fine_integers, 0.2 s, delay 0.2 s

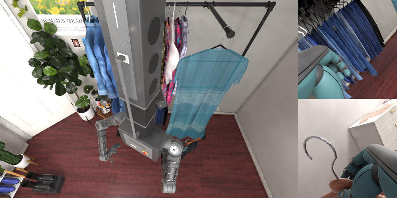R 245 -315 952, 77 -46 -44, -49 -87 6, 14, tips 16 32 124, 24 61 125, 7 60 125, -10 43 56. L -59 351 656, 37 0 -93, -93 0 -37, 52, tips 15 -13 124, 21 -80 125, 4 -80 125, -13 -81 122. Base. Camera -382 -279 2285, 55 33 -77, 50 -87 -1
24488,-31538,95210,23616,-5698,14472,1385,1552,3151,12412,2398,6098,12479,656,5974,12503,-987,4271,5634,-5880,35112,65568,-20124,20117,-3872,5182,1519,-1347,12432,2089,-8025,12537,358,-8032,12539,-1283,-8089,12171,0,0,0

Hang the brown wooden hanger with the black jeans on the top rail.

24373,-31517,95302,23623,-5696,14448,0,1995,6064,11205,2132,4589,11878,528,4680,11832,-987,4271,5634,-5978,35137,65579,-20124,20119,-3865,5211,1548,-1376,12431,2086,-8044,12538,362,-7979,12537,-1279,-8072,12174,3728,-7098,0
